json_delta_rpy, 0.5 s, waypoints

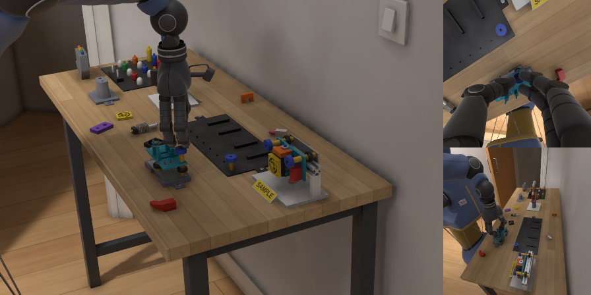R 637 -210 104, 1 0 -100, -36 -93 -1, 4, tips 0 -14 177, 15 13 178, -15 13 178. Base. Camera 449 -1667 759, 17 89 -42, 98 -21 -5

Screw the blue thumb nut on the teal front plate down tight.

{"arm": {"position": {"x": -2.4, "y": -0.2, "z": -0.5}, "rotation": {"roll": -0.4, "pitch": 0.4, "yaw": 46.9}, "thumb": {"thumb_x": 0.0, "thumb_y": -0.2, "thumb_z": 0.1}, "index": {"index_x": 0.0, "index_y": 0.0, "index_z": 0.4}, "middle": {"middle_x": 0.0, "middle_y": 0.1, "middle_z": 0.3}}, "base": {"forward": -0.1, "left": 0.2, "turn_left": 0.0}}
